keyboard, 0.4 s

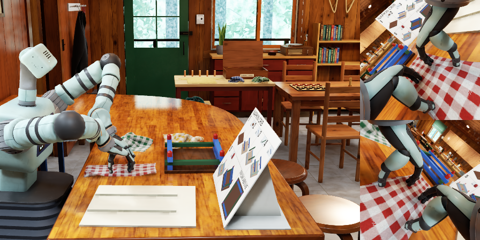R -227 609 1639, -3 99 10, 94 0 35, 56, tips 13 5 104, 17 73 105, 4 73 105. L -234 609 1717, -2 99 -10, -98 0 21, 56, tips 13 -5 104, 18 -73 106, 4 -73 105. Base. Camera 1626, 0 24 97, 100 0 0

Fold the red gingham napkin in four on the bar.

R> f7 L> f5
